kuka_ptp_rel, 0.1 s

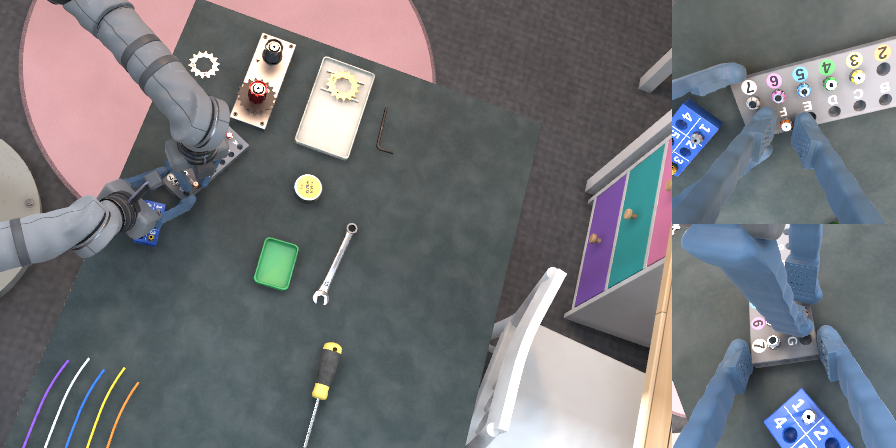R joints 42 13 -54 69 83 -56 -24, 627 79 23, 27 70 -67, 94 -35 0, 59. L joints 55 4 -42 51 75 -117 22, 655 108 40, -1 0 -100, 71 70 0, 15. Camera 875 -466 1576, 3 37 -93, 91 37 18

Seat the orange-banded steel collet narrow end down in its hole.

R: GRIP(53.5)
